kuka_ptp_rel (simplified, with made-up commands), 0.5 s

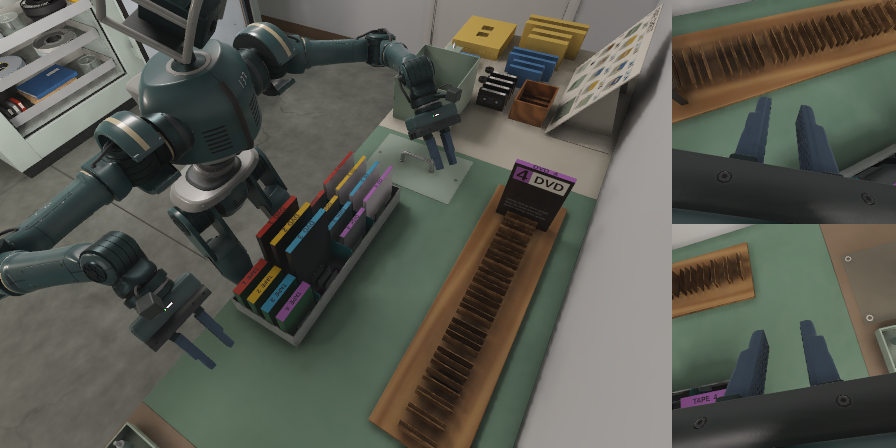R joints 89 88 -68 116 -102 68 29, 483 -419 294, 71 0 -71, 0 -100 0, 30. L joints 75 53 -61 103 -108 65 17, 584 198 239, 61 -36 -70, -51 -86 0, 24. Torso joints 411. Base. Camera 795 -466 892, -39 47 -79, 82 57 -7

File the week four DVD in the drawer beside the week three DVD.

L: PTP_REL {A1 0.92, A2 -2.42, A3 -0.82, A4 -12.21, A5 -10.36, A6 1.17, A7 9.67}
